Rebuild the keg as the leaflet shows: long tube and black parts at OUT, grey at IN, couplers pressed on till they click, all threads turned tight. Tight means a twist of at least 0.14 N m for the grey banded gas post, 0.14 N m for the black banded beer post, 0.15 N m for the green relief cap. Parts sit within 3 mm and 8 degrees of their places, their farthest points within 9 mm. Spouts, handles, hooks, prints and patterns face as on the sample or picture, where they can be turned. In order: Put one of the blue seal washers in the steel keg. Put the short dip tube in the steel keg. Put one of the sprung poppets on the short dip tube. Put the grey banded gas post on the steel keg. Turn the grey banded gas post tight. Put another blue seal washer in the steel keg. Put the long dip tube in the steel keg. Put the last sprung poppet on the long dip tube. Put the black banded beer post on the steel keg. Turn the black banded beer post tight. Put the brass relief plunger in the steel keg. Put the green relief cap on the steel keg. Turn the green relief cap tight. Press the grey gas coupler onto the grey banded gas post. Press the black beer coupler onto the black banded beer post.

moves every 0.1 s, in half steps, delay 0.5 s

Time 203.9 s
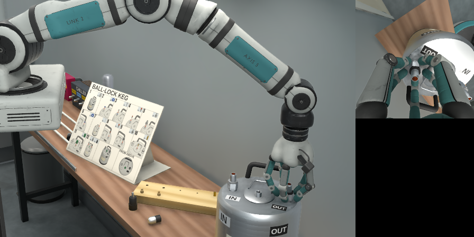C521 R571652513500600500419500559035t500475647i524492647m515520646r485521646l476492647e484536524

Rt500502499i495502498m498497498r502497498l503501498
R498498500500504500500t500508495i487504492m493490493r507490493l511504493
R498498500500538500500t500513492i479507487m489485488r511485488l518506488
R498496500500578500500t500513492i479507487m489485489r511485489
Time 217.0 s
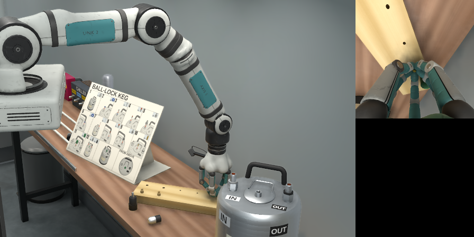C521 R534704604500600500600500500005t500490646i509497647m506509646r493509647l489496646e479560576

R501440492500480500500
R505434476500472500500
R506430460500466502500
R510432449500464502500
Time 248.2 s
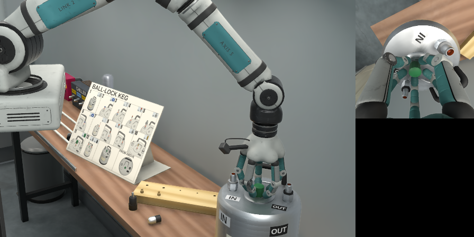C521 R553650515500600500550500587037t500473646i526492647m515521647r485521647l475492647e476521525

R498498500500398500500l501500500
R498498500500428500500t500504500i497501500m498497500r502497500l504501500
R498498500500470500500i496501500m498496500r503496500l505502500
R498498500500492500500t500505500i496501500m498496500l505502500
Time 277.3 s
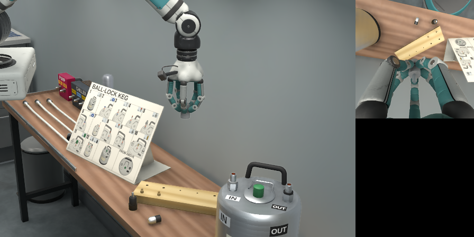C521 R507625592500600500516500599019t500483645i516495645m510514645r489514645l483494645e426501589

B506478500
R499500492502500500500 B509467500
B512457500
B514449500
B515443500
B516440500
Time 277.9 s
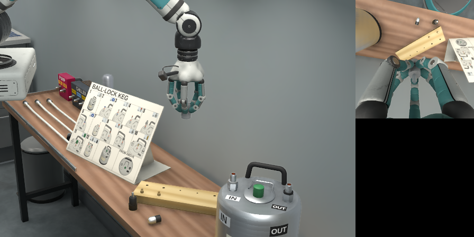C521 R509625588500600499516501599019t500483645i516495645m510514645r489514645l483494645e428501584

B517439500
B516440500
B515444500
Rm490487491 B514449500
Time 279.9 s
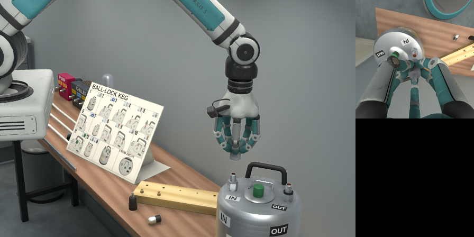C521 R538630526500600500516500599019t500483645i516495645m510514645r489514645l483494645e459503523

R498524498
R498522498t499515491i480505487m491487491
R498518498t499517490i477506485m489484489r514479484l520506487
R498522496t499519488i474507482m487482486r516477481l523507485
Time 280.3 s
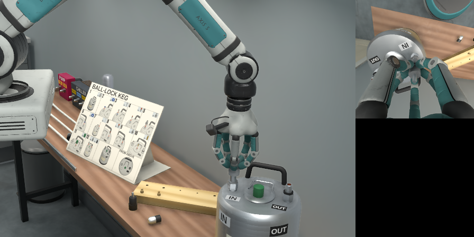C521 R538639525500600500516500599019t500483645i516495645m510514645r489514645l483494645e463507522

R498526496t499521486i472508479m485479484r517475478l525508483
R498528496t500519488i472509479m483477480r517476480l526508481
Ri473509480
hold
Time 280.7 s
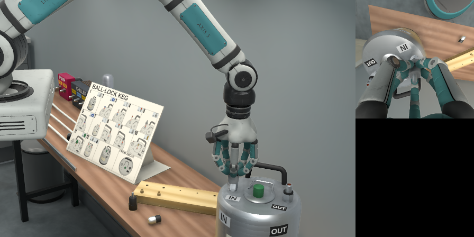C521 R538643525500600500516500599019t500483645i516495645m510514645r490514645l483495645e465509523

R498524496
hold
R498516496
R498506496
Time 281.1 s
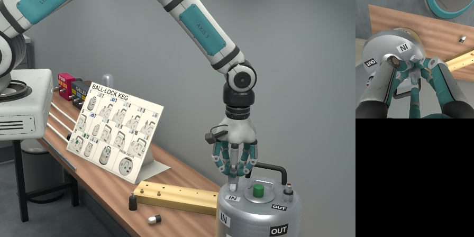C521 R538643525500600500516499599018t500484644i516495645m510514645r490514645l484495644e465510523

R498498496
R498494496
R498492496
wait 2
R498496496t500510495i485505492m491488492r509487492l514504492
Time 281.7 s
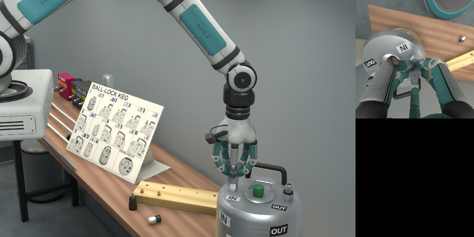C521 R538643525500600500517500599018t500483644i516495645m510514645r490514645l484495644e465510523

R498498496500498500500t500499500i499500500m500499500r500499500l501500500
Ri501500500m500501500r500501500l499500500
Rm500500499
Rt500500499i500500499m500500499r500500499l500500499
Rt500499499i500499499m500500499l500499499
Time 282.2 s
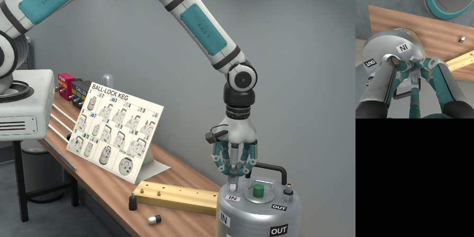C521 R538643525500600500516500599019t500483645i516495645m511515645r490515645l483495645e464509523

Rt500495500i504498500m502503500r497503500l496498500
Rt500494501i507497500m504505500r495505500l493497501
Rt500494502i507497501m504505501r495505501
Ri504498501r497503501l496499502
Rt500498501m501501501r499501501
Rt500498501
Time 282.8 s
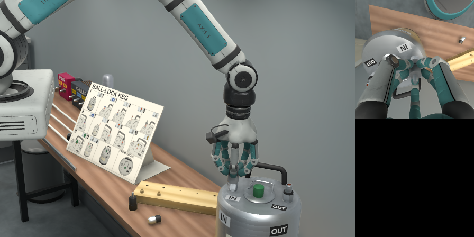C521 R538643525499600500516500599026t500480644i519494645m512517645r488517645l481494644e464509522

hold
Rt500499500
R498488498
R498468498
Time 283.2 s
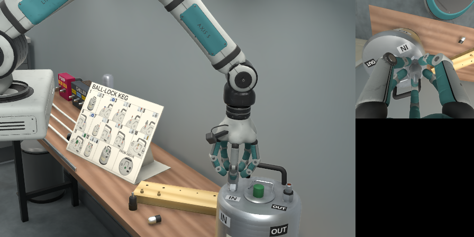C521 R538643525499600500516500599038t500473647i525491646m516522646r484522647l474492647e464509522

R498446500
R496430502
R486438519501500492500
R469464543502500478500
R457490560503500470500
R453508563506502466500
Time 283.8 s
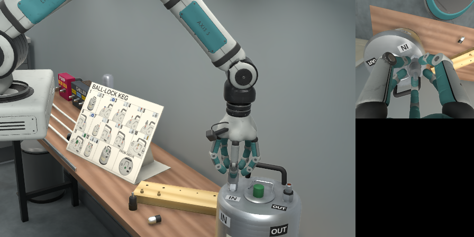C521 R538637525500600500516500599038t500473646i525491646m516522646r484522647l474492647e462506522

R453518563508502465500
R451524559510500465500
R456522549511498471500
R470514533510498481500
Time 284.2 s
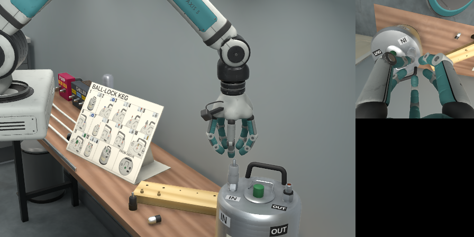C521 R534628532511599501516497599038t500473646i525491646m516522646r484522647l474492647e450496525

R480510516506500487500
R480510516506500487500
R477510522508500487500
R475512525510498487500
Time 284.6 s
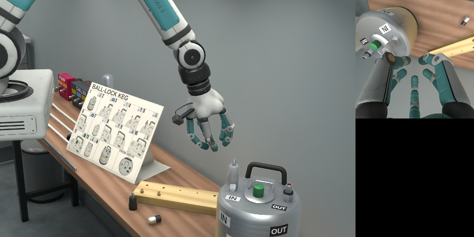C521 R524633546536593507514487598038t500473646i525491646m516522646r484522647l474492647e443491530

R460526538514498481500
R442542550517498478500
R433550555518498482500
R430554553517496490500
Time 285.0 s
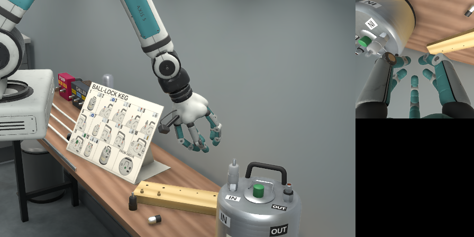C521 R519636552548587512512480597038t500473646i525491646m516522646r484522647l474492647e442491532

R430556549514496502500
R432558547509496513500
R435556545501496524500
R439554543496496532500
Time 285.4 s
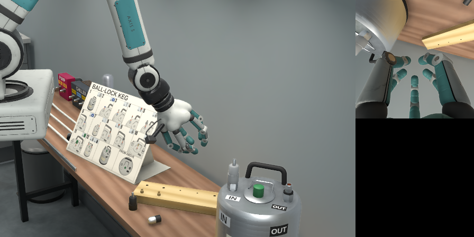C521 R510642561558579520508470595038t500473646i525491646m516522646r484522647l474492647e448496540

R443548540492498533500
R448544536488498535500
R452542537484498534500
R452542537482498532500
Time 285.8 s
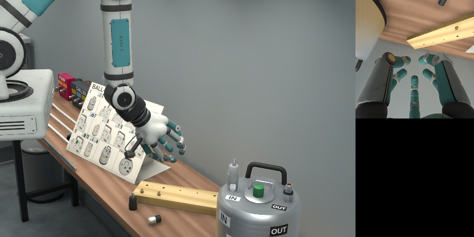C521 R495656573554579528507462592038t500473646i525491646m516522646r484522647l474492647e452505551

R449542539483500530500
R452542537481500530500
R458538532481500526500
R465530526484500518500
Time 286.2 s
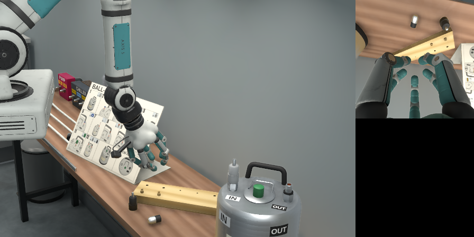C521 R481668583528594521515475596038t500473646i525491646m516522646r484522647l474492647e451509561

R472520519489500513500
R483512510493500507500
R492504501498500504500
hold
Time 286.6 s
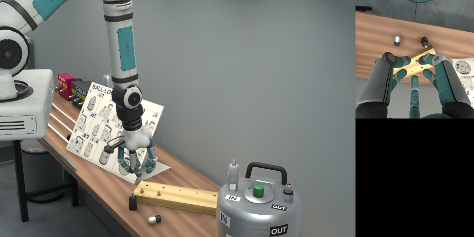C521 R471677590509599508518490598038t500473646i525491646m516522646r484522647l474492647e449516571

R498498498
hold
hold
R500500498
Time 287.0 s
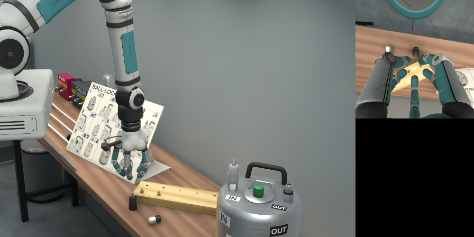C521 R466682594500600500519500598038t500473646i525491646m516522646r484522647l474492647e448520575

R500514498
R498532498
R498550500500502500500
R500560500
R500558498
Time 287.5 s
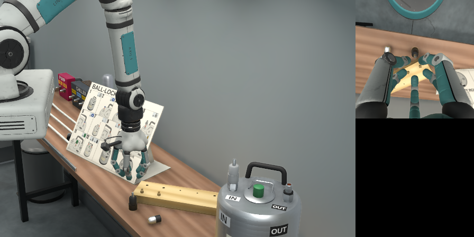C521 R466682594500600500519500598038t500473646i525491646m516522646r484522647l474492647e449520575

R500550498
R498542498
R498536498
R498526498
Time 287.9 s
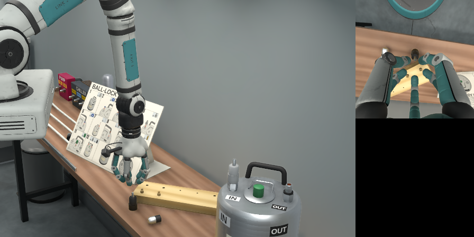C521 R466691594500600500520500598038t500473646i525491646m516522646r484522647l474492647e452530579

R498516498
R498506498
hold
hold
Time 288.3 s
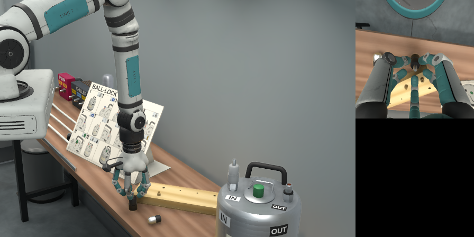C521 R466702594500600500520500598038t500473646i525491646m516522646r484522647l474492647e455540582

Rt500501500i499501500m499499500r501499500l502501500
Rt500505500i496502500m497496500r503496500l505502500
Rt500508500i493503500m497496500
Rt500505500i496501500m497496500r503496500l505501500
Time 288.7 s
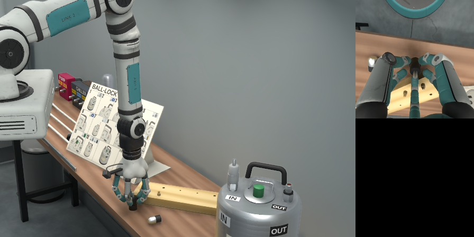C521 R466705594500600500520500598038t500473646i525491646m516522646r484522647l474492647e455542582

Rt500505500i495501500m497496500r503496500l506501500
Rt500504500i496501500m497496500r503496500l505501500
Rt500503499i496501498m497496498r503496498l505502498
Rt500508495i488504493m492489492r508489492l513505492
Rt500514491i480507487m487482486r513482486l521507486
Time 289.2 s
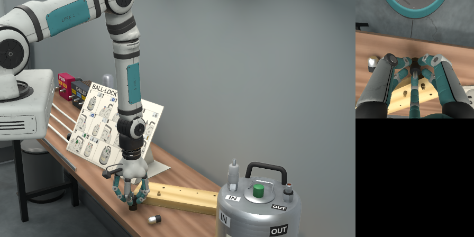C521 R466705594500600500520500598029t500479647i521493647m513519647r486519647l478493647e455542582

Rt500514491l520507486
Rt500518489i476509483m484479483r515479483l525509482
Rt500519488i474509481m482478481r516477481l527509480
Rm482477480
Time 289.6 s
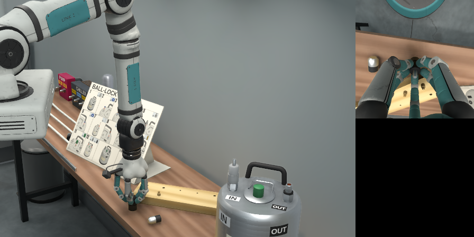C521 R466705594500600500520500598022t500482646i518494646m512516647r488516647l483494647e455542582

R500496498i474509481r517477480l527509480
R500480498
R500462498
R509440493
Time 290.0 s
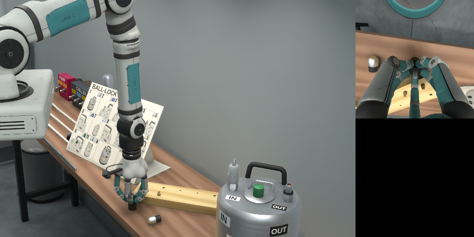C521 R466705594500600500520500598019t500484645i516494645m511514645r490515645l484495645e455542582

R522426482
R542426468
R559434458
R569438455
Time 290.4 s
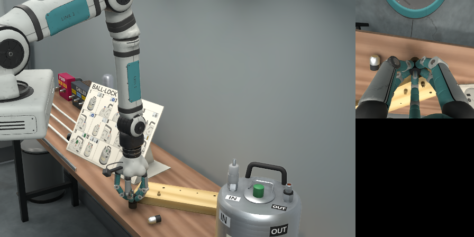C521 R466701594500600500520500598019t500484645i516494645m511514645r490515645l484495645e454538581

R572438454500498500500
R570438453
R567438455
R569438455
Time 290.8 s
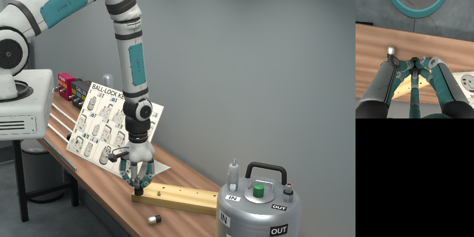C521 R477684587500600500520500598019t500484645i516494645m511514645r490515645l484495645e456524571

R570438453m481478480r516476481
R570438453
R570438453
R569438455
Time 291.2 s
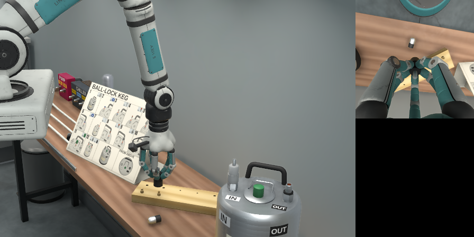C521 R491672578500600501519500598019t500484645i516494645m511514645r490515645l484495645e458515558

R570438453500498500500
R570438453
R570440453
R570442451
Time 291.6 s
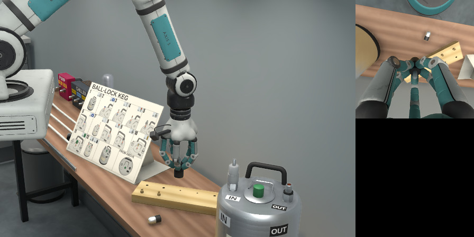C521 R507659568500600500519500598019t500484645i516495645m511514645r489514645l484494645e459509547

R570444447
R571450444
R569454439
R570460435
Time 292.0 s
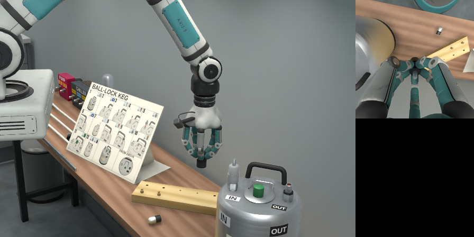C521 R523645558500600501518499598019t500484645i516495645m511514645r489514645l484494645e459506539

R570464433
R568470429500498498500
R567474425
R565480423
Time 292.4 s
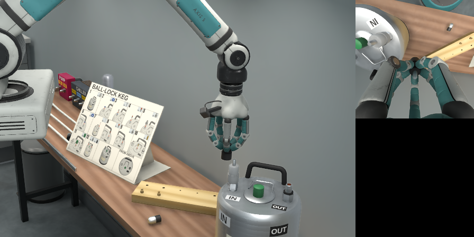C521 R539634546499600501518500598019t500484645i516495645m511514645r489514645l484494645e461507532

R563484425
R556486434
R546488445
R532492461
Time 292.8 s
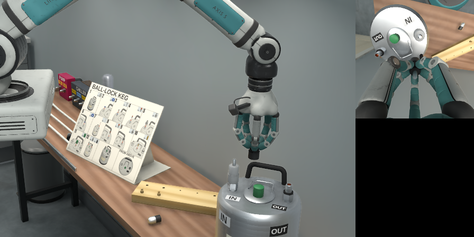C521 R555627531500600501517499599019t500484645i516495645m511514645r489514645l484494645e467513525

R519494476498498500500
R505496489
hold
R498498500
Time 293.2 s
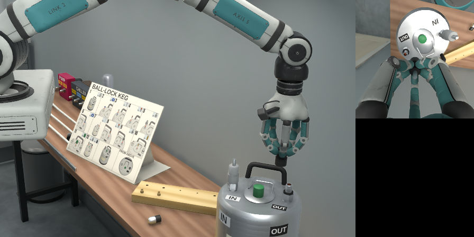C521 R568625516500600501517499599019t500484645i516495645m511514645r489514645l484494645e474523518

hold
hold
hold
hold
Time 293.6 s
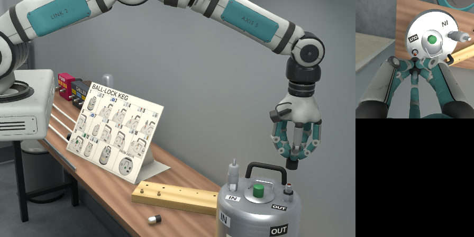C521 R571624513500600500516500599019t500484645i516495645m511514645r489514645l484494645e475526517

R496496502
hold
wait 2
R498518498
R496540498
